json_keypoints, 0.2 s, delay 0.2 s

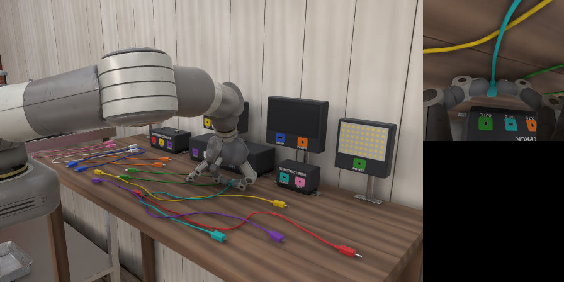R 614 -155 6, 32 18 -93, -31 95 8, 9, tips 0 -18 157, 30 123 159, 0 14 159, -30 117 164. Base. Camera -116 -783 392, 70 67 -25, 69 -72 0
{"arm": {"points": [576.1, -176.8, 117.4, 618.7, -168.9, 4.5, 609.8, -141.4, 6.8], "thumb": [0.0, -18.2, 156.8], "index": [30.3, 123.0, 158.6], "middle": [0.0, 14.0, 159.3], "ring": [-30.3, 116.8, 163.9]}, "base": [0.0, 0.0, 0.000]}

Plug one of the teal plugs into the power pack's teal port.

{"arm": {"points": [576.5, -177.1, 138.1, 617.9, -165.2, 25.7, 611.8, -146.2, 27.2], "thumb": [0.0, 8.4, 139.3], "index": [30.3, 110.1, 169.2], "middle": [0.0, -25.7, 127.0], "ring": [-30.3, 108.8, 169.5]}}
